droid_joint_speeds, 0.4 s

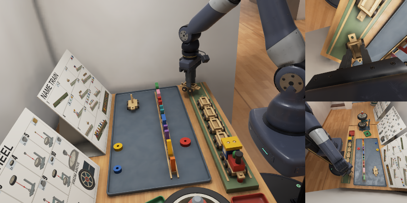R joints 49 34 97 0 49 -9, 334 -312 78, 1 -1 -100, 64 77 0, 27. Torso joints 448. Base. Camera 518 661 601, -1 -85 -52, -99 7 -10

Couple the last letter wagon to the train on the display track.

[0.02, -0.13, 0.22, -0.02, -0.09, 1.25, 0.85, 0.000, 0.000, 0.000, 0.000]
